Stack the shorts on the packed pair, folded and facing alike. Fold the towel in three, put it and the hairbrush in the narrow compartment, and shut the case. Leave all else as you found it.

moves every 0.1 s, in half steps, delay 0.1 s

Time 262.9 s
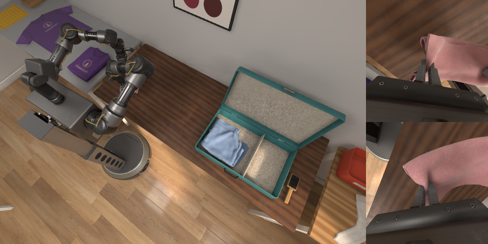C567 R385769430497599517483483597010e438674399 L376769481503598483518483403008e314685479

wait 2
B500500498
B501500494
B502500487
L502500499 B502500479
L503500498 B503500472
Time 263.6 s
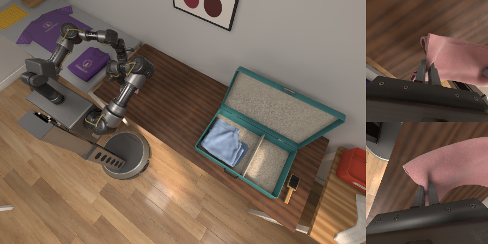C567 R386769430497599517484483597010e439674397 L378769481503598483516483403008e316685479

B504500466
B505500460
R502500499 B506500454
L502500499 B507500448
B507500443
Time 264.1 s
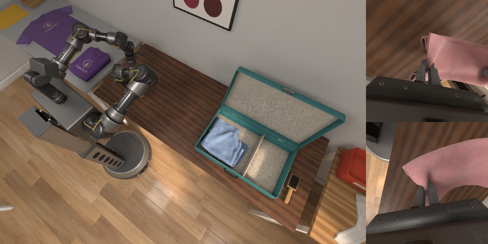C567 R399769420500599517499483599010e447674378 L398769472500598483501483402008e340685480

B507500439
R501498497 B508499433
B509499430
L502498499500502500500 B509499425
R500500500500502500500 B509499423
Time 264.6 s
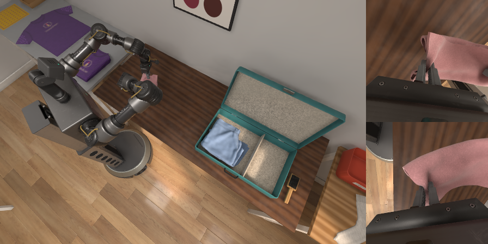C567 R416769402504599517523483596009e452674348 L428769452496598483478483404008e374685474

R499500498 B510499419
B510499417
B510499416
B511499414
B511499414
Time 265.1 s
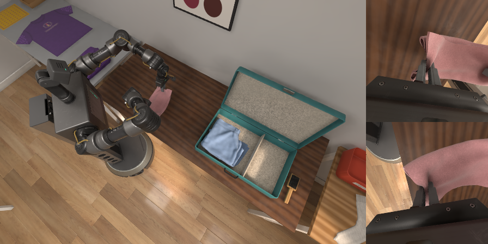C567 R430769374509599515551483584009e449674312 L457769418491598485449483416008e412685454

B511499412
L499500498 B510499413
B510499414
B510499416
B510499419
